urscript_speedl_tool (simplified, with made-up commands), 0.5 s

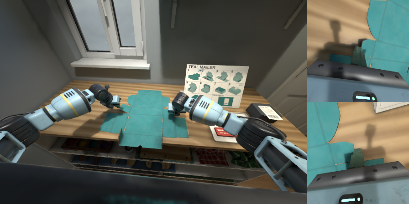R 152 549 477, 5 91 41, 100 -2 -9, 0. L -248 516 509, 19 90 39, 98 -16 -10, 0. Base. Head 5 43. Camera 565, 0 68 73, 100 0 0

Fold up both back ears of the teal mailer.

right: speedl(in_tool([0.000, 0.000, 0.000, 0.00, 0.00, 0.00]), a=5)
right: rq_move(255)
left: speedl(in_tool([0.002, 0.100, -0.003, -0.13, 0.00, -0.07]), a=5)
left: rq_move(254)
set_base([0.000, 0.000, 0.000])
set_head([0.00, 0.00])
